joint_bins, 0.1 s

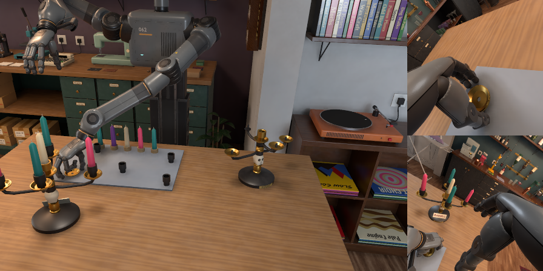R joints 47 118 -45 139 74 -41 66, 521 -299 1254, 15 13 -98, 99 -8 14, 96, tips 17 -13 122, 29 106 123, 6 107 125, -18 107 121. L joints 67 -13 -90 32 53 -30 39, 597 -235 884, 0 -1 -100, -76 65 -1, 62, tips 16 -7 123, 27 -86 125, 6 -86 124, -13 -40 67. Torso joints 794. Camera 1568 350 1557, -89 -8 -44, -11 99 3

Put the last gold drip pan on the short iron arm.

128 128 128 128 128 128 128 255 128 128 128 128 128 128 128 128 128 128 128 128 128 127 128 126 129 128 127 116 128 127 128 128 129 128 128 129 128 128 128 128 128
